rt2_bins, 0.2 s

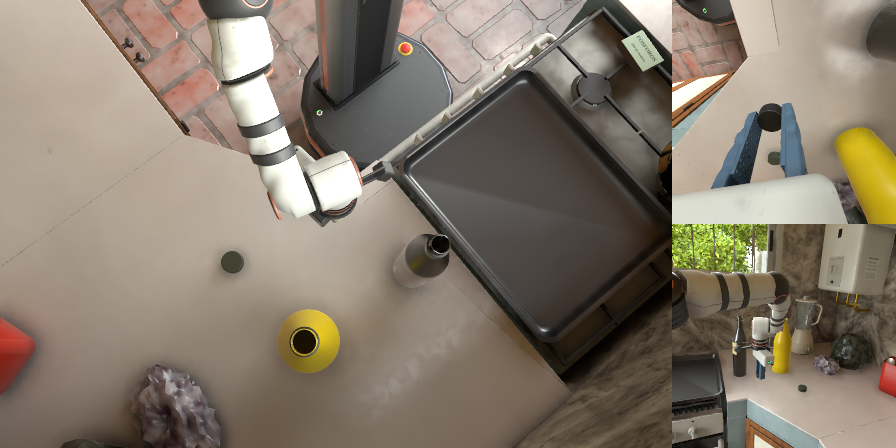R 347 -447 86, 0 0 -100, 99 13 0, 31. Camera 510 -570 1030, -15 12 -98, 62 78 0

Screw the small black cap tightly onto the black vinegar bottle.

0 128 128 128 128 128 128 254
